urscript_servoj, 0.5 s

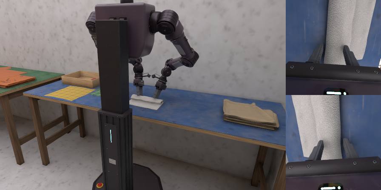R joints 42 21 -67 66 -82 -15 37, 372 -66 39, -37 25 -90, 93 0 -38, 50. L joints 46 22 -73 66 -80 -11 37, 374 71 39, -37 -24 -90, -92 1 38, 50. Torso joints 879. Base. Camera -960 -540 576, 86 38 -35, 40 -92 0
servoj([0.7388, 0.3744, -1.1755, 1.1496, -1.4276, -0.2703, 0.6375]) # right
rq_move(140) # right
servoj([0.7943, 0.3909, -1.2722, 1.1496, -1.3915, -0.1917, 0.6504]) # left
rq_move(139) # left
set_torso([0.879])
set_base([0.000, 0.000, 0.0000])

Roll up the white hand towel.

servoj([0.7711, 0.3644, -1.2600, 1.1109, -1.3751, -0.2134, 0.6307]) # right
servoj([0.8252, 0.3761, -1.3546, 1.1082, -1.3415, -0.1365, 0.6448]) # left
